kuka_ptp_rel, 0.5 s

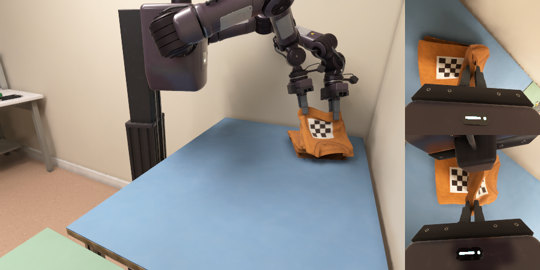R joints 113 -11 -121 77 -70 15 163, 525 48 159, 25 -17 -95, 20 -96 22, 7. L joints 104 14 -126 65 -42 33 -14, 636 39 142, 8 -36 -93, 19 -91 37, 10. Torso joints 735. Base. Camera 268 -934 431, -14 92 -37, 99 15 0

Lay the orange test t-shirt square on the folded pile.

R: PTP_REL {A1 -5.07, A2 -3.14, A3 1.36, A4 -5.86, A5 -0.36, A6 -2.24, A7 -1.39}
R: GRIP(6.4)
L: PTP_REL {A1 -0.97, A2 0.88, A3 -1.90, A4 -0.48, A5 -0.19, A6 -0.06, A7 -1.53}
L: GRIP(5.2)
